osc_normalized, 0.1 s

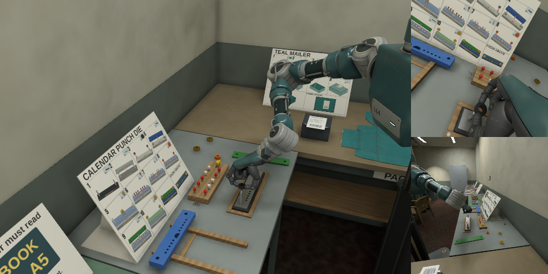R 443 -138 883, 12 19 -97, 84 -55 0, 10, tips 18 28 107, 18 62 108, 6 45 63, -10 42 56, -22 41 52. Base. Camera 676 831 1632, -10 -87 -49, -99 12 0

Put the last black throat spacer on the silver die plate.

[0.002, 0.003, -0.008, 0.000, 0.000, 0.000, 0.85, 0.000, 0.000, 0.000, 0.000, 0.000, 0.000, 0.000, 0.000, 0.000, 0.000, 0.000, 0.000, 0.000, 0.000, 0.000, 0.000, 0.000, 0.000]
